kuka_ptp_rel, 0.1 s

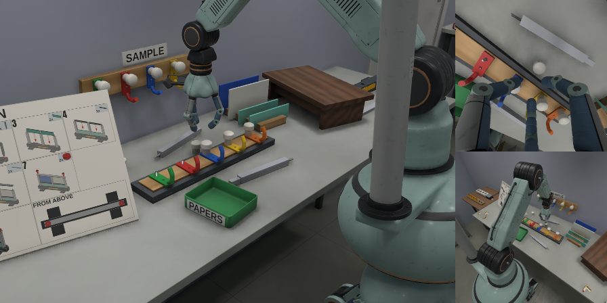R joints -7 39 93 -2 41 88, 519 69 106, -1 0 -100, 18 -98 0, 42, tips 0 -28 146, 25 14 146, -25 15 146. Torso joints 279. Base. Camera -363 905 662, 60 -65 -47, -72 -69 4

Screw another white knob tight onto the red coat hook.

PTP_REL {A1 0.33, A2 0.87, A3 -1.30, A4 0.13, A5 0.33, A6 -6.63}
GRIP(41.7)
